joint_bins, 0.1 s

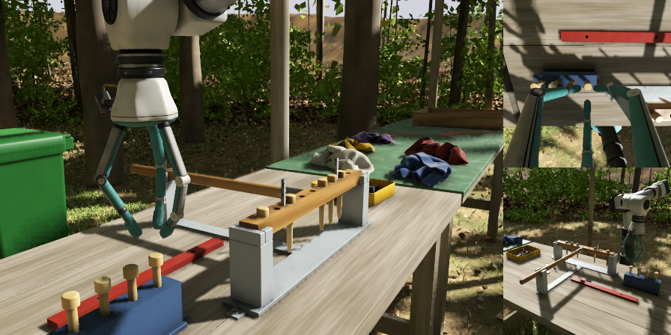R joints 116 -21 108 98 70 78 -80, 593 -394 159, 0 0 -100, -99 -15 0, 30, tips 0 -21 200, 18 11 199, -18 11 199. Torso joints 316. Base. Camera 636 206 369, -29 -93 -21, -95 30 -1

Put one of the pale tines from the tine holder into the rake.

127 128 129 129 129 127 127 43 128 128 128 128 128 128 128 128 128 128 128 128 128
